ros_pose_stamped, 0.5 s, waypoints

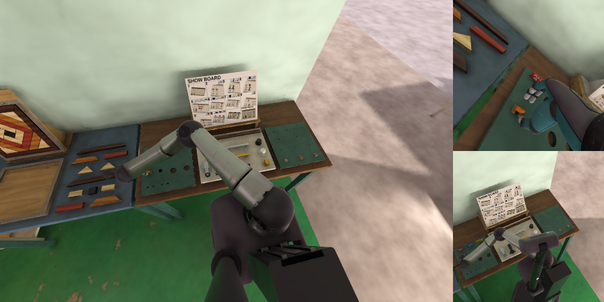R 443 521 928, 0 0 -100, 100 1 0, 39, tips 15 20 124, 24 74 125, 6 73 126, -10 40 66, -22 39 59. Base. Head -12 60. Camera 8 144 1751, 49 -10 -87, -20 -98 0
pose: {position: {x: 0.4433, y: 0.5215, z: 0.9282}, orientation: {x: -0.704, y: -0.710, z: 0.002, w: 0.001}}
gripper: {position: 0.0386}
thumb: {thumb_x: 0.0150, thumb_y: 0.0198, thumb_z: 0.1242}
index: {index_x: 0.0239, index_y: 0.0737, index_z: 0.1253}
middle: {middle_x: 0.0061, middle_y: 0.0732, middle_z: 0.1255}
ring: {ring_x: -0.0098, ring_y: 0.0402, ring_z: 0.0661}
little: {little_x: -0.0218, little_y: 0.0391, little_z: 0.0591}
base: {forward: 0.0000, left: 0.0000, turn_left: 0.000}
head: {pan: -0.201, tilt: 1.049}

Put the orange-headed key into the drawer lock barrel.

pose: {position: {x: 0.4435, y: 0.5222, z: 0.9144}, orientation: {x: -0.707, y: -0.707, z: 0.000, w: -0.002}}
gripper: {position: 0.0289}
thumb: {thumb_x: 0.0150, thumb_y: 0.0248, thumb_z: 0.1242}
index: {index_x: 0.0239, index_y: 0.0687, index_z: 0.1253}
middle: {middle_x: 0.0061, middle_y: 0.0682, middle_z: 0.1255}
ring: {ring_x: -0.0098, ring_y: 0.0403, ring_z: 0.0662}
little: {little_x: -0.0216, little_y: 0.0391, little_z: 0.0591}
